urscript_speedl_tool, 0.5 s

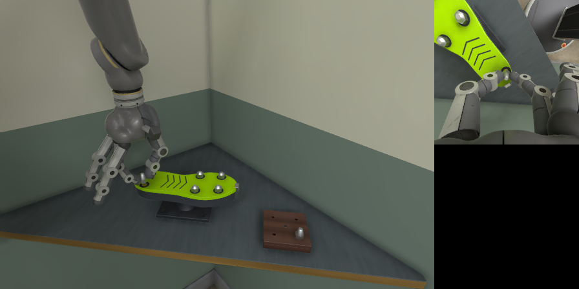R -183 348 516, 0 100 0, -77 0 -64, 10, tips 0 -19 176, 30 111 168, 0 15 178, -30 111 167. Base. Camera 461, -1 47 88, 100 1 0

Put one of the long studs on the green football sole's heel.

speedl(in_tool([0.001, -0.001, 0.013, 0.00, 0.00, 0.00]), a=5)
rq_move(255)
set_thumb([0.000, 0.000, 0.000])
set_index([0.000, 0.000, 0.000])
set_middle([0.000, 0.000, 0.000])
set_ring([0.000, 0.000, 0.000])
set_base([0.000, 0.000, 0.000])
